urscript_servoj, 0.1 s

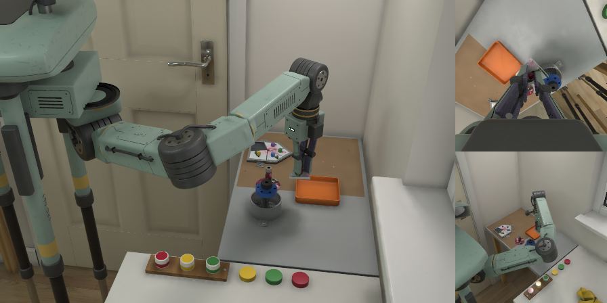R joints 49 104 -79 98 -74 98 -81, 726 16 152, 0 0 -100, -74 -68 0, 10. Torso joints 603. Base. Camera 600 -1069 883, -5 84 -54, 100 5 0
servoj([0.8607, 1.8184, -1.3821, 1.7181, -1.2984, 1.7146, -1.4123])
rq_move(233)
set_torso([0.603])
set_base([0.000, 0.000, 0.0000])

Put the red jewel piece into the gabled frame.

servoj([0.7662, 1.8202, -1.3961, 1.7730, -1.2856, 1.6910, -1.3110])
rq_move(241)
set_base([0.000, 0.000, -0.0001])
